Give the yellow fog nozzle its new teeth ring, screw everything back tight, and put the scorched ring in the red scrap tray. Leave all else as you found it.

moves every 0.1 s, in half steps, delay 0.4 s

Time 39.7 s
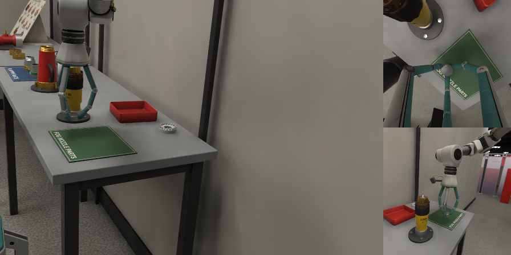C519 R425592515500600499568500427028t500480699i517511699m482511700e449486437

Rt499511497i484494494
hold
hold
hold
R497498500500502500500t500505499i492497498m510494497
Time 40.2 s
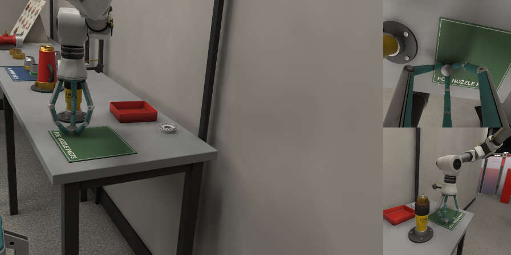C519 R425600515500600500519500402028t500480699i517511699m482511700e446494436

Rt500500499i500500501m500500501
Rt500499500i501500500m499500500
R497498500500502500500t500499500i501501500m499501500
Rt500498500i501501499m499501499
Rt500498500i502502500m498501500
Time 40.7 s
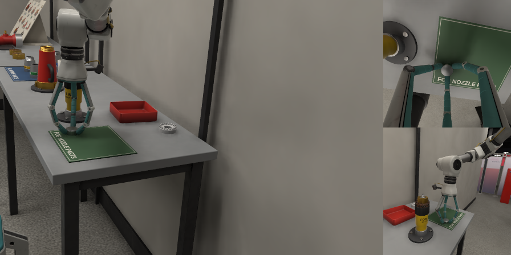C519 R425601515500600500519500402029t500480699i517511699m482511700e446494436

Rt500492500i507504500m492504499
Rt500490501i509505501m491504500
Rt500497501i502500501m499500500
R499484502500510500500t500498500i503501500m498501500
R499464502500526500500t500496500i505502500m496502500e505484491
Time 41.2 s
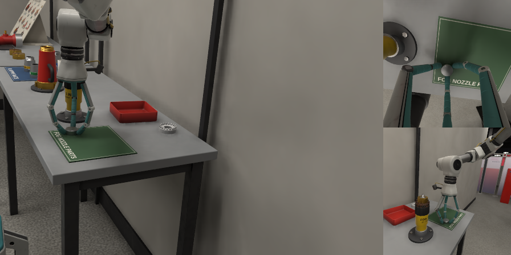C519 R425601515500600500518500402035t500476699i520513699m479513700e445494435

R498430506500554500500t500494500
R494398510500582500500
R492368519498604499500
R490348528498614499500
R488342537500618500500
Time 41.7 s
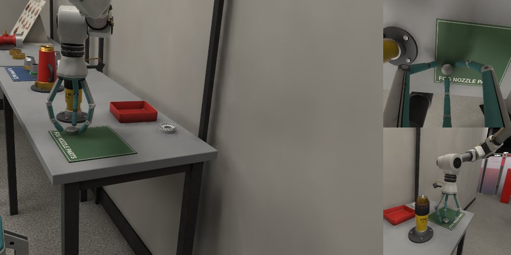C519 R425598515500600500509500400054t500466700i529517700m471517700e446493435

R486344548500618500500e522470539
R479364566499618502500e526480569
R474394587499618502500e524496599
R469432605499620502500e517514616
R469464612500620500500
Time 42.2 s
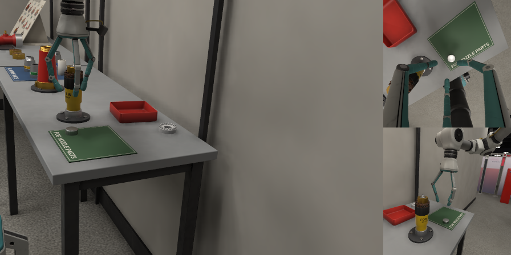C519 R424569520500600501438501421059t500464700i531518700m469518700e448488435

R469492605500620500500
R472516589500620500500
R480536564500620500500
R488550537500620500500t500501500i499500500m501500500
R493552515501606498500t500505500i495497500m505498500
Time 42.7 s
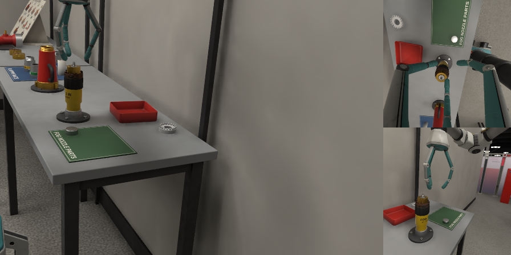C519 R419552539500600500400500496059t500464700i531518700m469518700e452488455

R496546505501584498500
R497530500501554498500t500505500i495497500m504497500
R497516500500528500500t500505500i495497500m504497500
Rt500505500i495497500m504497500
Rt500505500i495497500m504498500
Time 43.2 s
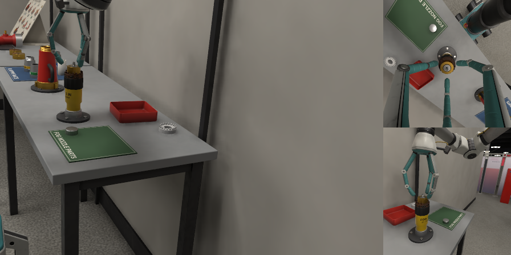C519 R416560550500600500430500571053t500467700i528516700m472517700e448499468

Rt500505500i495497500m504498500
Rt500505500i495497500m501500500
R499498502500498500500t500505498i493496497m507496498
R499498502500492500500t500513495i483490493m517490494
R497498503500482500500t500520493i474485489m526485490
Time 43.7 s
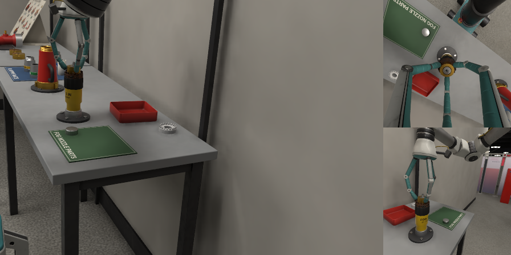C519 R415563550500600500444500583037t500475700i521512700m477513700e446503467

R497498503501470498500t500521493i473485489m526485490
R496496502501458498500t500520494
R497496503500446500500i475484490
R497496503500434500500i477482490m528488490
R500496503500422500500i479480490m530491490
R497496503500410500500i480478490m531495490
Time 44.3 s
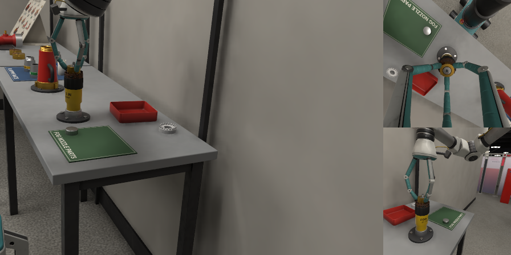C519 R415563550500600500434500576033t500477698i518512699m478511699e446502467

R497496503500396500500i482475490m532497490
R497496503500386500500i482474490m532498490
R496496502500376500500e518458500
R496496499500370500500i476479489m526492491
R497496497500366500500i473482489m523490492
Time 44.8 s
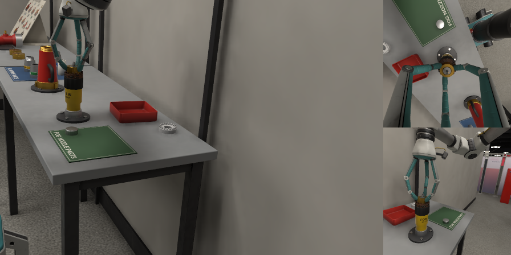C519 R416563549500600500408500540033t500478698i515516699m477506699e448498468

R498496496500366500500
R500496497500366500500
R500496497500366500500
R498496499500364500500
R500496500500364500500
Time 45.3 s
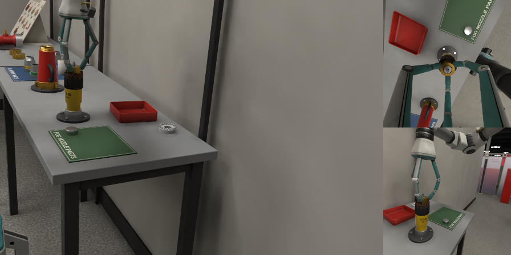C519 R415563550500600500411500454033t500478699i523510700m483513699e451490469

R500496500501364498500
R500496500501366498500t500519494i473482489m523489491
R500496500500366500500
R502496501500366500500
R500496503500366500500e508466506
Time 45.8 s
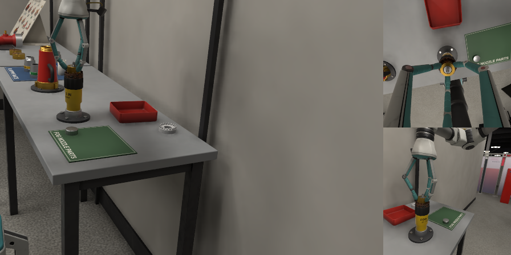C519 R415563550500600500489500401033t500478698i522511700m482512699e454484470

R500496503500366500500
R497496503500364500500i472480488
R497496503500364500500
R497496503500364500500i473481488
R497496503500366500500
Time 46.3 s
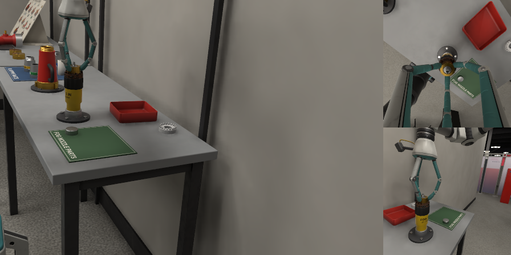C519 R415563550500600500576500435033t500478698i521512699m481511699e455478471

R496496505500366500500
R496496505500366500500
R495496503500364500500
R495496503500364500500
R495496503500364500500
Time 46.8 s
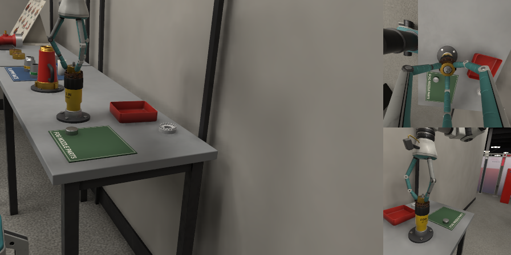C519 R416563549500600500593500536033t500478698i521512699m481511699e456471474

R493496502500374500500t500513496i481486493m517493494
R493496502500414500500t500504499i494496499m505498499
R494496500500458500500t500499500i501500500m500501500
R494498500499490502500t500499500i502500500m500501500
R494498500499512502500t500499500i502500500m500502500e501496496
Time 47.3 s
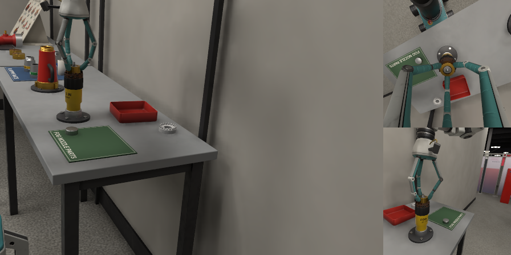C519 R416563550500600500523500597033t500478698i521512699m481511699e457467475

R496498502500554500500t500498500i502501500m499501500
R497498500500596500500t500494500i505503500m495504500
R497500500500628500500t500493500m493504500
R498500499500640500500i503502500m495502500
R499498502500642500500t500499501i501501500
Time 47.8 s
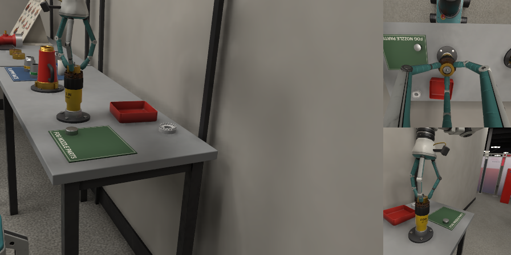C519 R416563550500600500497500600038t500475699i523512700m478512699e457466475

R499498502500642500500
R497498500500644500500
R497498500500644500500
R497498500500644500500e496524489
R497498500500644500500
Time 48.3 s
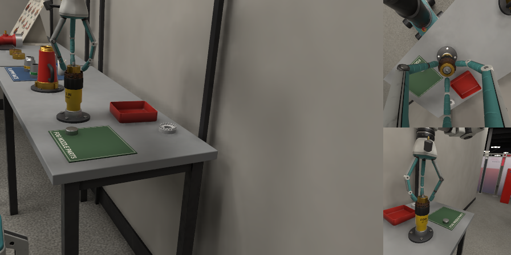C519 R415563550500600500579500561051t500468699i527515700m472516700e456471474

R497498500500644500500
R497498500500644500500
R497500500500642500500
R499500502498642499500
R496498502500642500500
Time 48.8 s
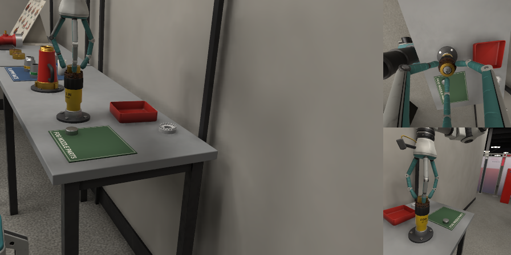C519 R415563550500600500596500472051t500468700i527516700m472516700e456475472

R497498503500644500500e494524492
R497498500500644500500
R497498500500644500500
R497498500498644499500
R497498500498644499500
